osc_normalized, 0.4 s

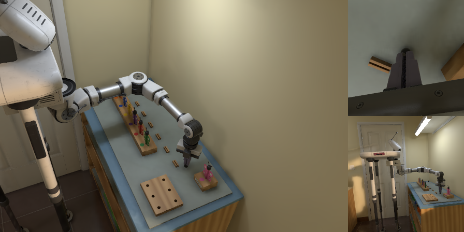R 719 -296 41, 0 0 -100, 65 -76 0, 3. Base. Camera 155 -1020 1117, 40 64 -66, 88 -46 9

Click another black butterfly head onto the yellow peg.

[-0.090, 0.298, 0.219, 0.000, -0.002, 0.151, 1.00, 0.000, 0.000, 0.000]
